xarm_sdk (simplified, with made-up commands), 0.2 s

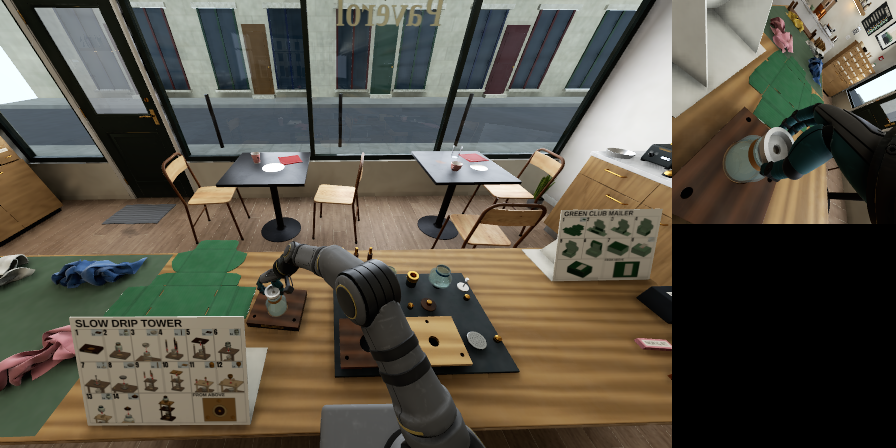R 490 369 926, 3 0 -100, 17 99 0, 46, tips 13 8 105, 20 67 105, 5 68 105. Base. Head -1 38. Camera 26 159 1575, 79 -1 -61, -1 -100 0
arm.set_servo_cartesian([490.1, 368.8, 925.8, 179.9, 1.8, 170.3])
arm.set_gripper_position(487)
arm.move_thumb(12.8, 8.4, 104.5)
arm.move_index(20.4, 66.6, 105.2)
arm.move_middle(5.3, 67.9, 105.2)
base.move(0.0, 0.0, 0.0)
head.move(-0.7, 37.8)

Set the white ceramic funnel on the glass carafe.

arm.set_servo_cartesian([490.2, 368.8, 918.1, 179.9, 2.0, 170.3])
arm.set_gripper_position(331)
arm.move_thumb(13.9, 24.8, 102.6)
arm.move_index(18.8, 59.3, 104.4)
arm.move_middle(5.2, 58.7, 103.3)
